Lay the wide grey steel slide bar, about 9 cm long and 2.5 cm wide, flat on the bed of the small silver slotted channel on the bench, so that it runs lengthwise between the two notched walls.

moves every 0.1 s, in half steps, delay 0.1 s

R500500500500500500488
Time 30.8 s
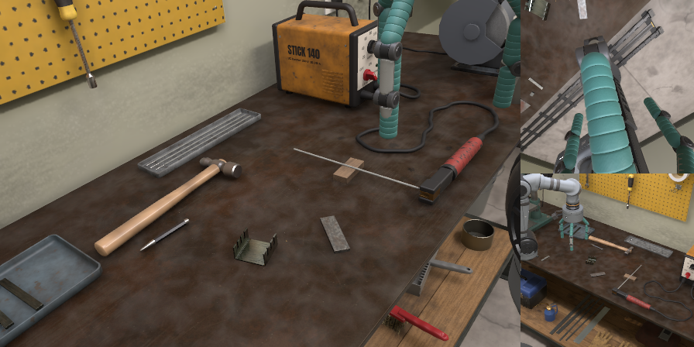C533 R535555354500600500567500574128e546474297

R498510508500498500500
R493528522500494500500
R488548539500490500500
R485566551500488500500
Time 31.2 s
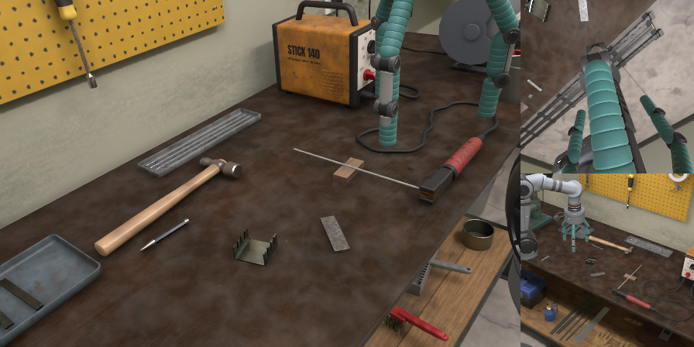C533 R534561359500600500564500577116e544474303

R485576557500488500500
R485578559502488500500
R485576559502488500500
R483578557502488500500
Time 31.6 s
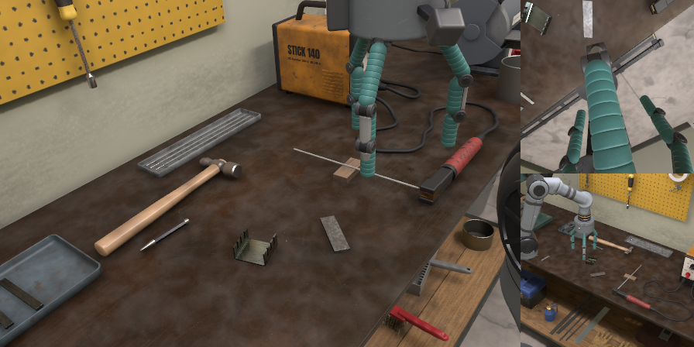C533 R531578371501600499557501582116e540478320

R483580555504488502500
R485582553504488502500
R486582551502488500500
R488584549502486500500
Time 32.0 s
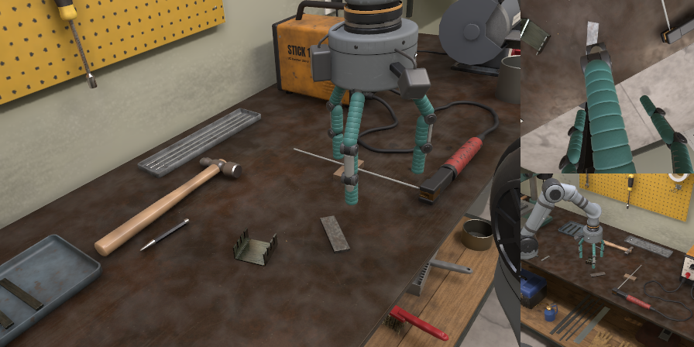C533 R527595382500600499549501587116e536486337

R488582545504486502500
R490574537504488502500
R493562526502488500500
R495548518502490500500
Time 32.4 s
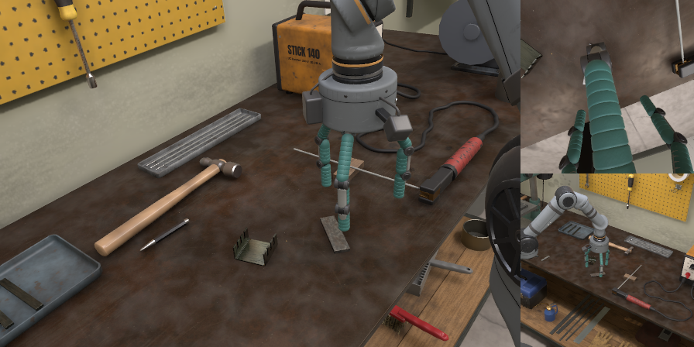C533 R525610389500600499542501591116e534494347

R497530510502494500500
hold
hold
hold
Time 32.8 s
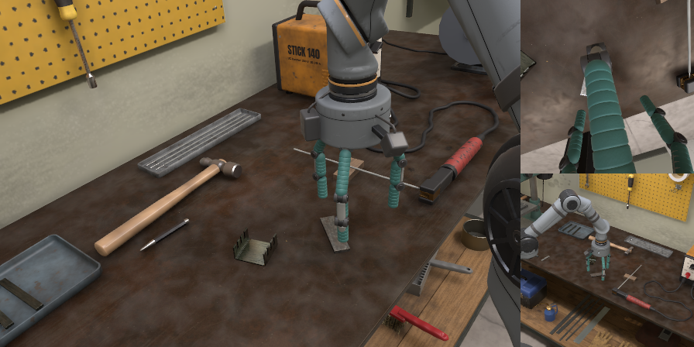C533 R525615391500600499538500592116e533499351

R500502502
R500510502
R500520500
R500526500500498502500
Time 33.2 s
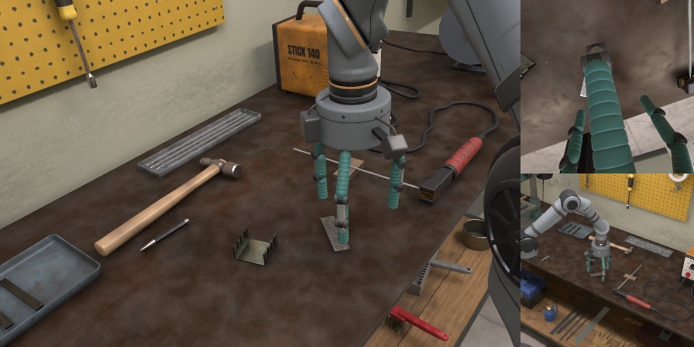C533 R525617391500600500538500592116e533500352

R498528500
R500524500
R498520500
R500512500
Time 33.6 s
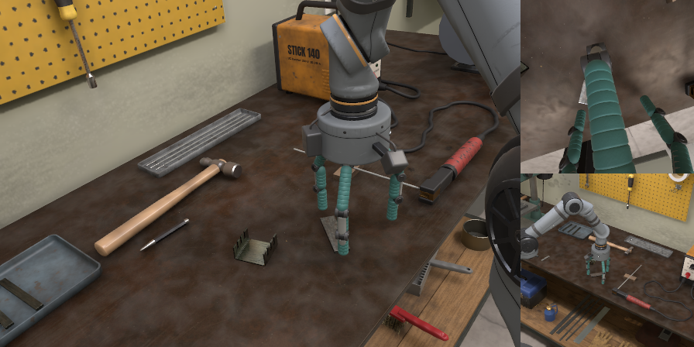C533 R524623391500600500537501593116e533504354

R500508500502500500469
R500506500
hold
hold
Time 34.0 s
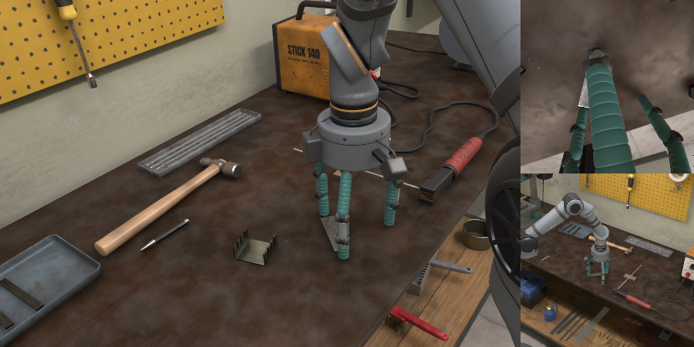C533 R524624391500600500537500593101e533504355

hold
hold
R498486498500504500500
R492470496500510500500
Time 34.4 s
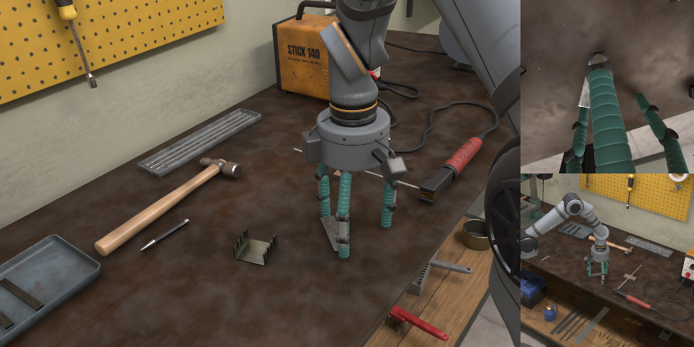C533 R524623391500600500538500592099e532503354

R478454493500518498500
R463446488498526498500
R447454483498530500500
R433468479500530500500
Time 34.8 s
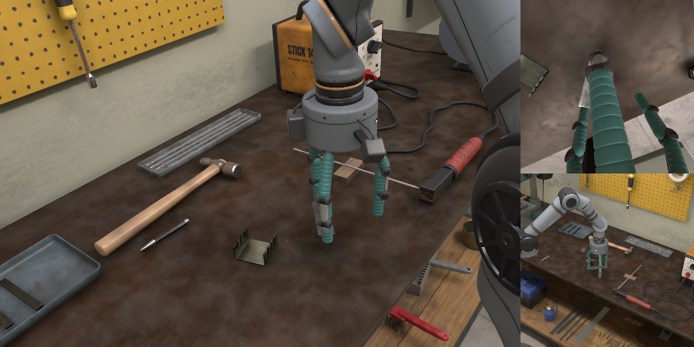C533 R517613389500600500554500584099e528497349

R421484476500530500500
R417496476500532500500
R423508476500532500500
R435516479500530502500
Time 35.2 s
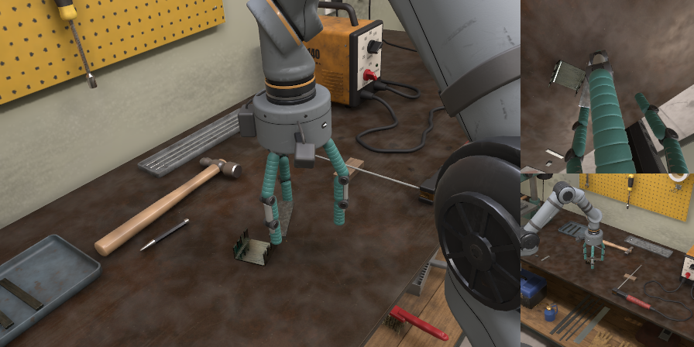C533 R500612383501600500572499569099e516495345

R453522486500524502500
R470520491500520502500
R484512497500512502500
R496504498
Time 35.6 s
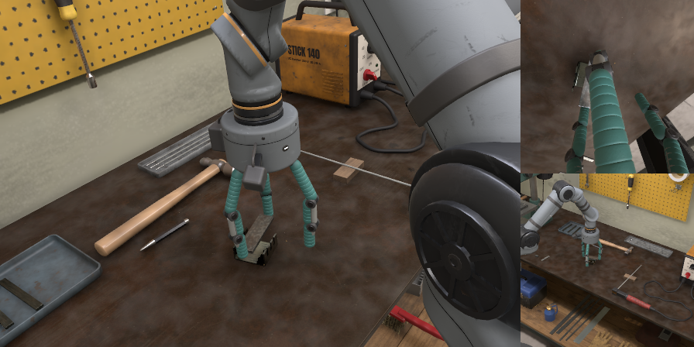C533 R492616381500600500582500557099e510498346

hold
hold
R498510500
R496520498
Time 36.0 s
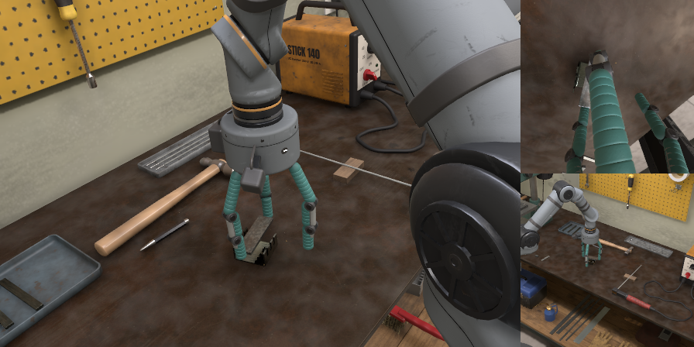C533 R492616381500600500582500558099e510498346

R498526498
R500526498500502500500
R500522500
R500516500500500500500
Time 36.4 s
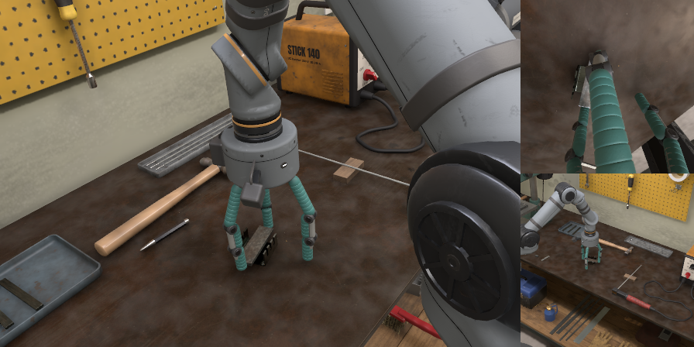C533 R492622381500600500582500557099e508501349

R500510500
R500506500
hold
R500502500
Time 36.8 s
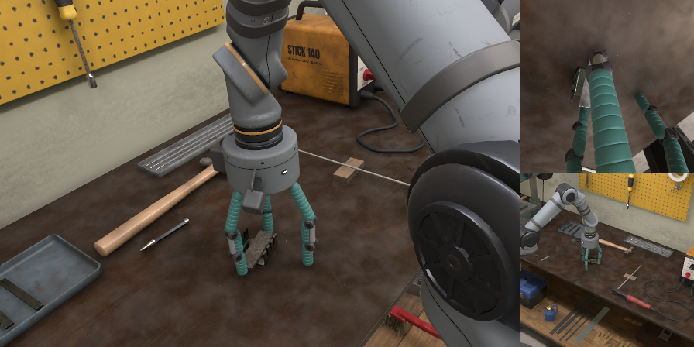C533 R492623381500600500582500557099e508502349

hold
hold
R500500500500500500500
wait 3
R500500500500500500516
hold
hold
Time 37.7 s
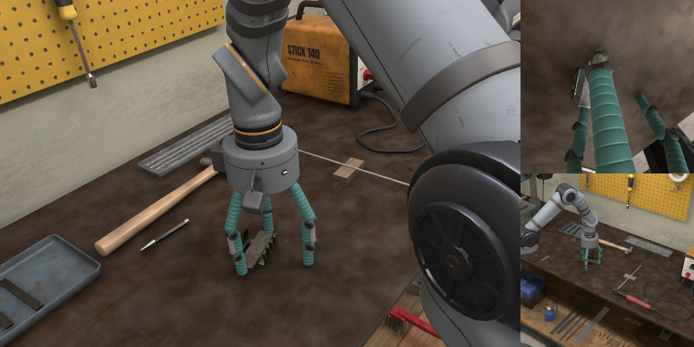C533 R492623381500600500582500557105e508502349

hold
hold
hold
R500494500
R500476500
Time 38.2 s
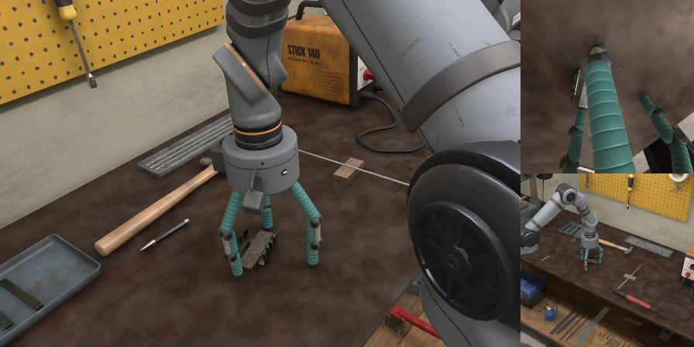C533 R492623381500600500582500557115e508502349

R500452500
R500424500
R500412498
R500422500
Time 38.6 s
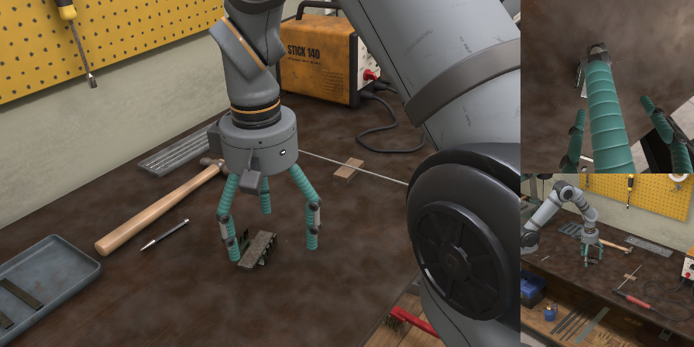C533 R492611381500600501582500557115e511493342

R500446500
R500474502
hold
hold
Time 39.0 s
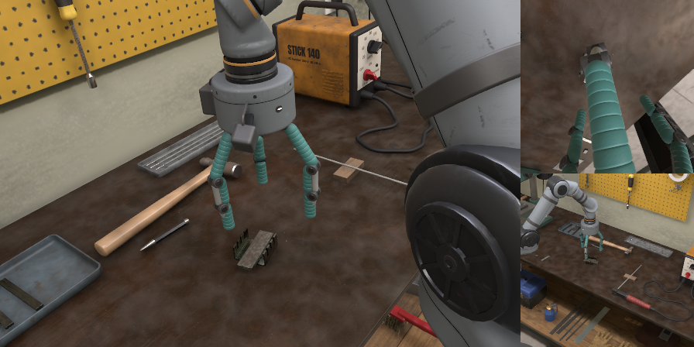C533 R492601381500600501582500557115e512490339

R500500500
hold
hold
hold
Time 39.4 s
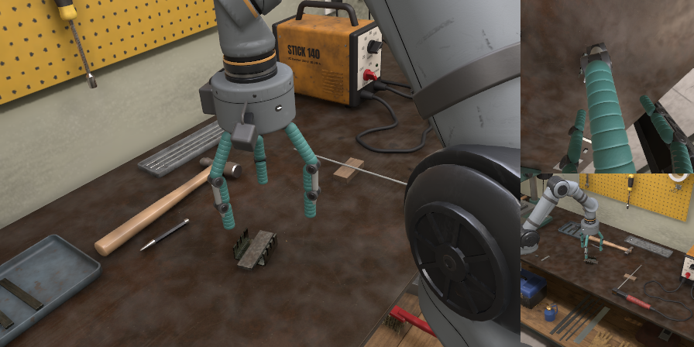C533 R492601381500600500582500557115e512490339

hold
hold
hold
hold
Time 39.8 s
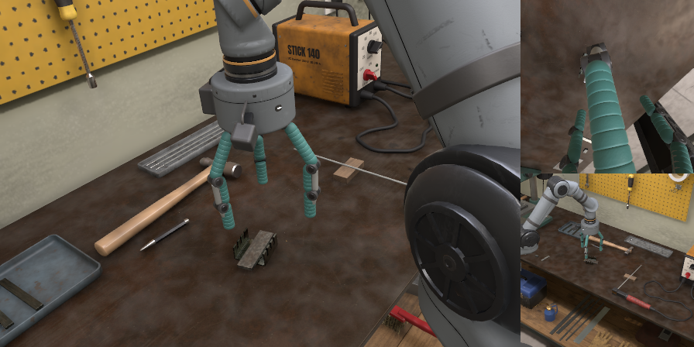C533 R492601381500600500582500557115e512490339

hold
hold
hold
hold
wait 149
done
